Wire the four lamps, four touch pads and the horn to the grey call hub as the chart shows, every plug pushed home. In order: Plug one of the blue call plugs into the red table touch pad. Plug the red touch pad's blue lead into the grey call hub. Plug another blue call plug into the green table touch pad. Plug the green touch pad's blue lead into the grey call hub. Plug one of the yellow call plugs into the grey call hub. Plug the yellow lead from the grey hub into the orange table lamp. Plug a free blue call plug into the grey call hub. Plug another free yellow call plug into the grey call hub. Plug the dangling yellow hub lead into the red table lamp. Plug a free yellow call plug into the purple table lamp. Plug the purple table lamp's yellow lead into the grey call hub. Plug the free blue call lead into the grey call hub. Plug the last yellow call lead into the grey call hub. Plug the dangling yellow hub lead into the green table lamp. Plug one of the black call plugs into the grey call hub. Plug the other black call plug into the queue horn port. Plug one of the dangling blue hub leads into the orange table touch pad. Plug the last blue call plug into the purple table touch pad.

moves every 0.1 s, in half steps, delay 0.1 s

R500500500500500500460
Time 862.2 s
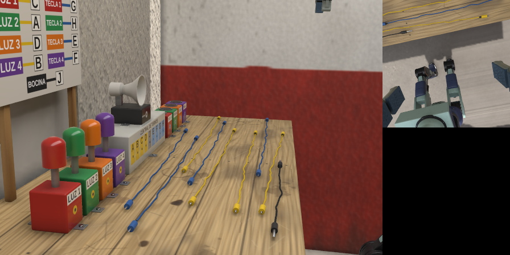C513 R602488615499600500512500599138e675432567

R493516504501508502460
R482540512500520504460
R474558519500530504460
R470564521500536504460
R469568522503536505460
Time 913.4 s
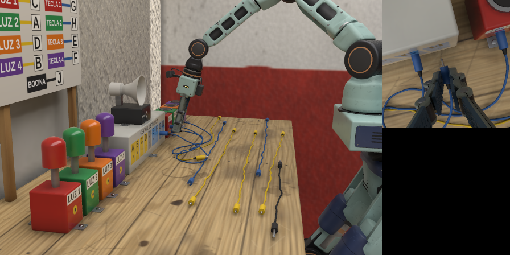C513 R487587635475597505518500598012e575468619

hold
hold
R492498502500500504500
R482498505500500509500
R482498505
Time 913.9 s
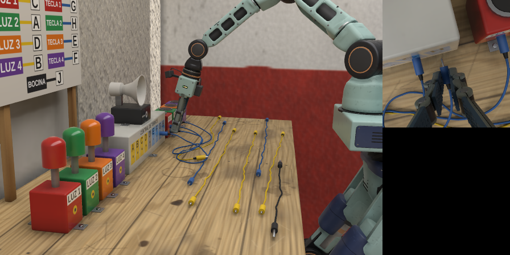C513 R486586636472596505518500598012e576468619

R483500502
R480500502
R477500504501498502500
R473496505
R473496505
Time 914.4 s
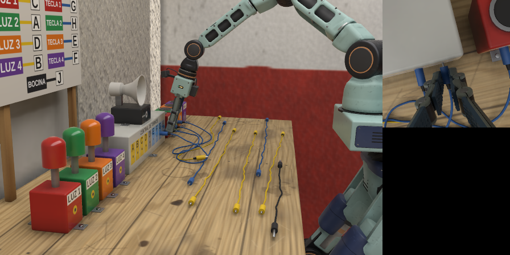C513 R482587637472596505517500598012e573471620

R475496505
R481496503
R492498502
R498498501
R500498500
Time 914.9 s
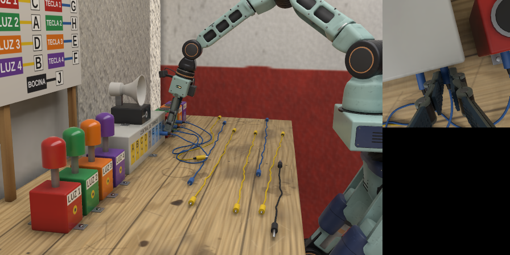C513 R481587637471596505517500598012e573471620

R502498499
hold
hold
R503498501500500500517
hold
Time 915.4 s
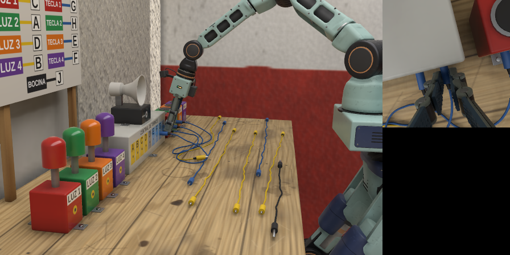C513 R481587637471595505517500598012e573471620

hold
hold
hold
hold
R506486499
R516460496
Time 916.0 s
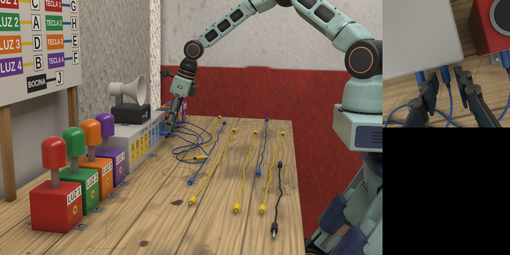C513 R481586637471595505517500598030e574470619

R525446495500492500500
R533450493500476500500
R534466488500466500500e549486528
R531474478499462498500e545494528
R525484466499462498500e531498519
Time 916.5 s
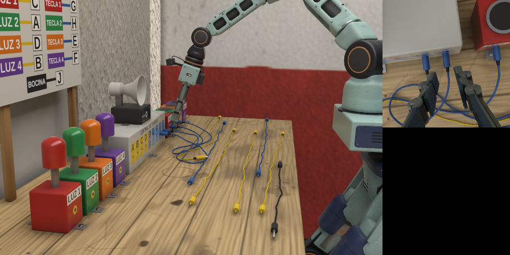C513 R489575634470595500499499600029e585463623

R515492457499462498500e520500512
R510494451500462500500
R506496449498462501500
R503498451499462498500
R501500452499462498500
